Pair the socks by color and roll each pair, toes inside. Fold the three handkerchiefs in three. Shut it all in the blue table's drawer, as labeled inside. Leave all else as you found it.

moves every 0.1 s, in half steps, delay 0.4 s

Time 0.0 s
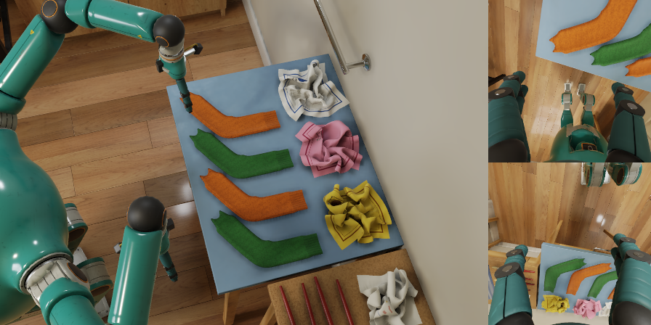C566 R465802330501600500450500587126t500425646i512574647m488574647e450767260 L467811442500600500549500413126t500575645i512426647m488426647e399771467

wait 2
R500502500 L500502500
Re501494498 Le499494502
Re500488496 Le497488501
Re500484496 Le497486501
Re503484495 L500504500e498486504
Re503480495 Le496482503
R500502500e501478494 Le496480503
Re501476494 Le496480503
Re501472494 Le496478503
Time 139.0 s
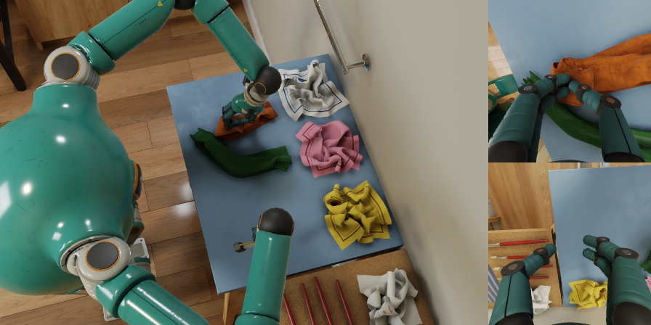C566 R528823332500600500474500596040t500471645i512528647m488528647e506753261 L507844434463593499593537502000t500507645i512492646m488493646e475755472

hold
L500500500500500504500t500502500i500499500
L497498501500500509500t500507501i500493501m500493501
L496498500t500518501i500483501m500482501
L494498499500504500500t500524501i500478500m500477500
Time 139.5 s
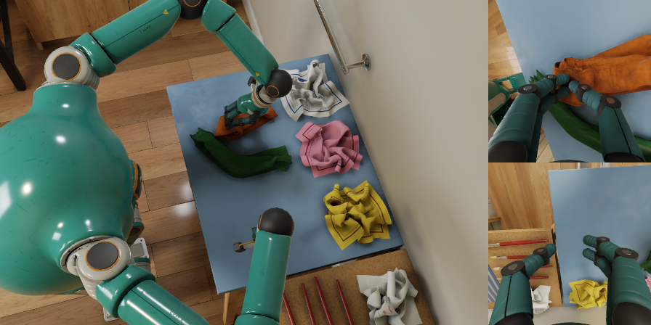C566 R528823332500600500474500596040t500471645i512528647m488528647e506753261 L507844434454589499589546502000t500507645i512491646m488493646e478757469

L493498501501506494500t500522500i500482500m500481500
L493498501500504491500t500518500
L493500501500504488500t500515500
L492502502501504487500t500512501e486480513
L492502502500504488500t500510501
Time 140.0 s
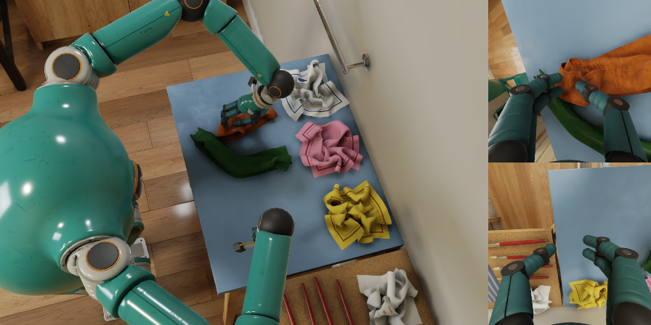C566 R528823332500600500474500596040t500471645i512528647m488528647e506753261 L506843434451587499587549501026t500521645i512477647m488479647e478758468

L493502501499504490500m500499500
L493504501500506488500
L492504502501506487500t500505501
L492502502501504487500t500503501
L492502502499504486500t500502501
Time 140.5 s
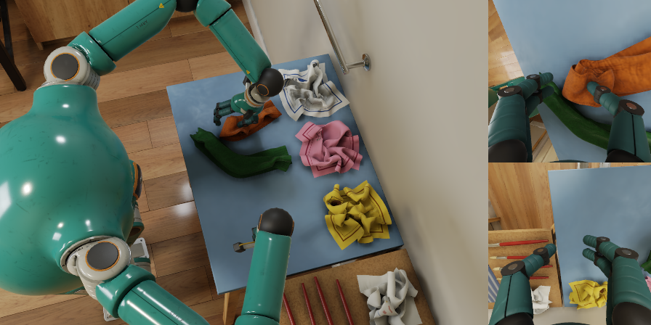C566 R528823332500600500474500596040t500471645i512528647m488528647e506753261 L504842434461592501592539497052t500537645i512467647m488468647e474753473

L492504502498504483500t500500501
L489506503498504478500t500499501
L489506503498506474500t500497500
L492508502497504471500t500497500
L492510502497502469500t500496500
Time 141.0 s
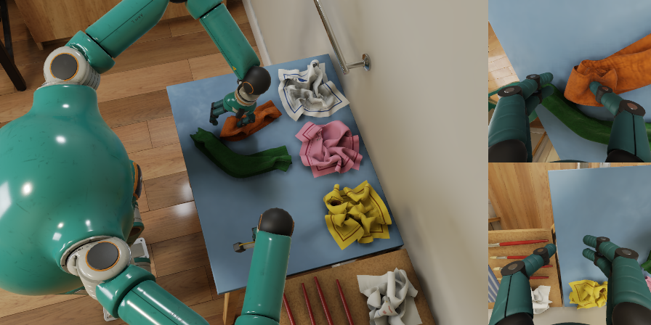C566 R528823332500600500474500596040t500471645i512528647m488528647e506753261 L502843434472596502596528493055t500540646i512467647m488467647e470750476

L495510502497502469500t500496500e466490525
L496508500497500469500
L496508498497500473500
L497506501497500485500t500498499
hold
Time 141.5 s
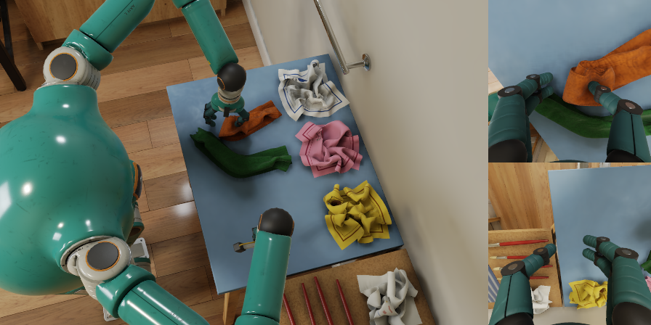C566 R528823332500600500474500596040t500471645i512528647m488528647e506753261 L500845435497600501599503489052t500537646i512467647m488467647e462747483

hold
L500500500500500500500
hold
hold
hold
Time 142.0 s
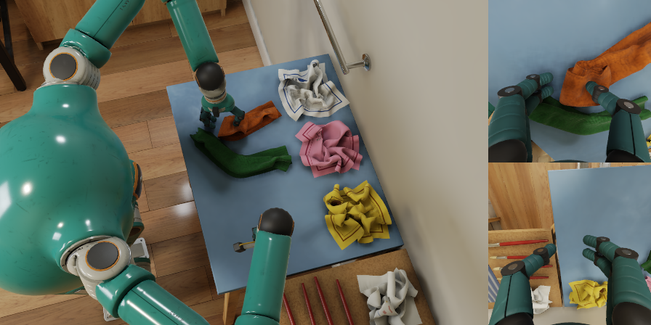C566 R528823332500600500474500596040t500471645i512528647m488528647e506753261 L500846435516599498598484489049t500533645i512467647m488467647e456747488

L503502499499500497500t500496500i500505500m500504500
L505502498500500496500m500505500
L505500498499500493500t500496501i500506500m500505500
L504500500499500493500t500496501i500506500m500505500
L504500500499500493500t500495500i500506500m500505500
L505500498499500493500t500494500i500506500m500505500
L505502498499500490500t500494500i500506500m500505500
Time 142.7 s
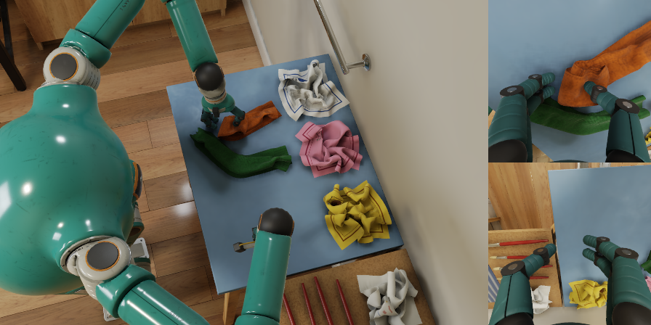C566 R528823332500600500474500596040t500471645i512528647m488528647e506753261 L501846435519598498598481489042t500530645i512471647m488471647e456748488

L504502500500500488500t500494500i500506500m500505500
L504502502500500488500t500494500i500506500m500505500
L504502500500500488500t500494500i500506500m500505500
L505500498t500494500i500506500m500505500
L504500500499500497500t500494500i500506500m500505500
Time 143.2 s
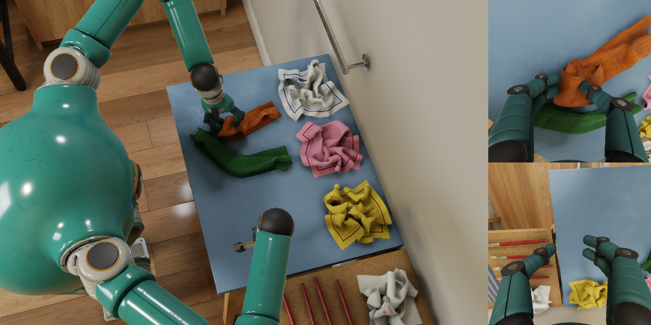C566 R528823332500600500474500596040t500471645i512528647m488528647e506753261 L502846435528596497595472489025t500522646i512480647m488478647e454749489

L504498500t500493500i500506500m500506500
L504498500t500493499i500506499m500506499
L505498498t500493499i500507499m500506499
L505500498t500493499i500507499m500506500
L504500500t500498499i500507499
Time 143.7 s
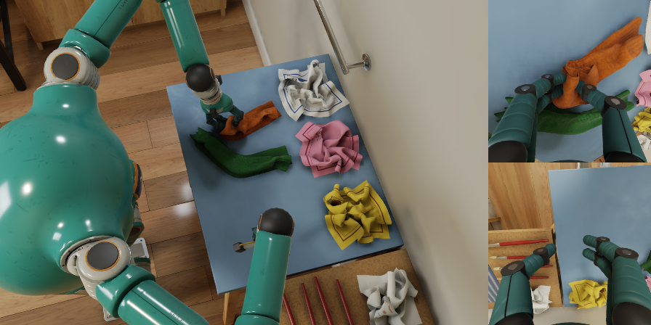C566 R528823332500600500474500596040t500471645i512528647m488528647e506753261 L504846435533594496594467489011t500515646i512488647m488485647e453750490

L504500500i500505499m500506500
Li500503499m500508499e505494496
Lm500508499
L500500500m500508499
L498502499500500500500t500494498i500505498m500505498
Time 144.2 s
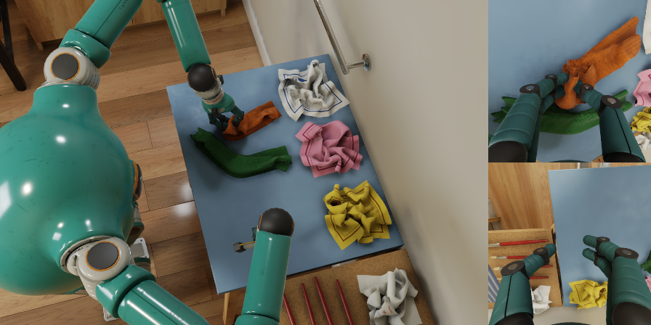C566 R528823332500600500474500596040t500471645i512528647m488528647e506753261 L505846434533594496594467489005t500513647i512491648m488489648e453750490

L500500500t500489496i500509497m500507496
Lt500485494i500512495m500510494
Lt500485493m500511494
Lm500511495
hold
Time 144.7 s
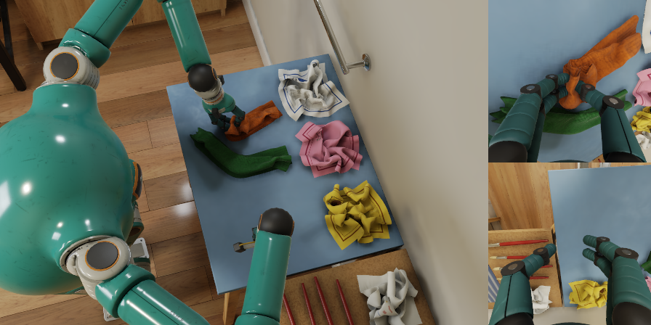C566 R528823332500600500474500596040t500471645i512528647m488528647e506752262 L505846434534594496593466489003t500514647i512493648m488493648e454750490

L500496500500498504500t500486494
L502490501501498510500
L504482500502496517500
L505478498502494522500
L508476498500494525500
L509476500501494528500
L509478500502494526500
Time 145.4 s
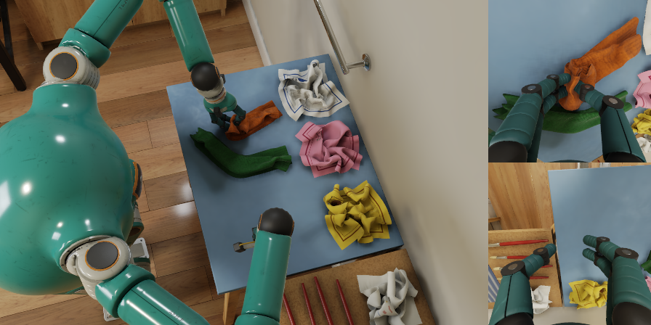C566 R528823332500600500474500596040t500471645i512528647m488528647e506752261 L505844435527596498596473491002t500513646i512494647m488493647e455747488

L509482500502492526500
L511484501500490525500
L514486503498486524500
L516488504498484524500
L516488504498484524500e526504478
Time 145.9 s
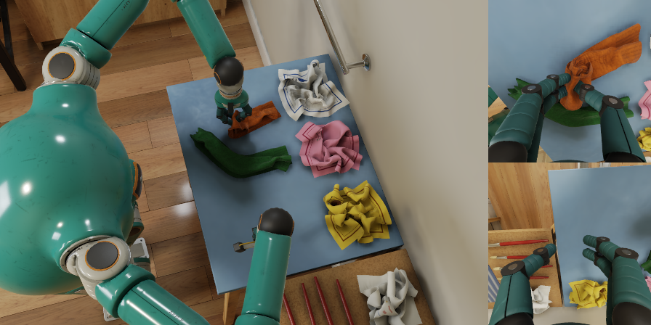C566 R528823332500600500474500596040t500471645i512528647m488528647e506752261 L507838435503600500600497497002t500513646i512494647m488493647e461744482

L518490505499484522500e527506476
L519492506499484522500e525512479
L519496508496484523500e529518477
L520498509496484523500e528522479
L519504511496484523500e528530479
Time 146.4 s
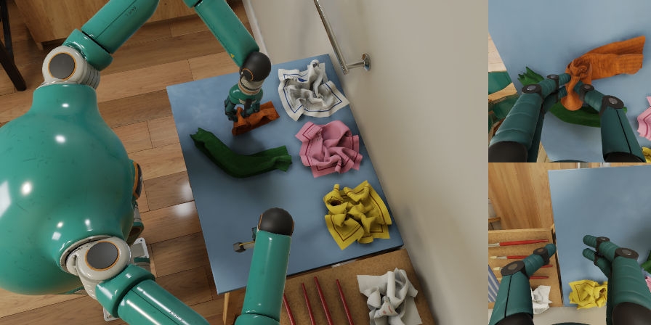C566 R528823332500600500474500596040t500471645i512528647m488528647e506752262 L510835435483598497598517509002t500512646i512494647m488493647e466745478

L524502511494484519500
L521512512493484521500
L524508511493484521500
L521510512494484524500
L519512511493484521500
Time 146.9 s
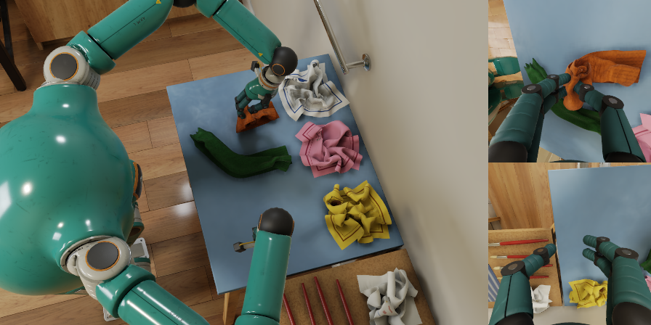C566 R528823332500600500474500596040t500471645i512528647m488528647e506753261 L516834438462592489589540524001t500512646i512494647m488493648e475752471

L514514508493486517500
L511514506496488511500
L509516505499490506500
L507518504500492504500
L504514502499494502500
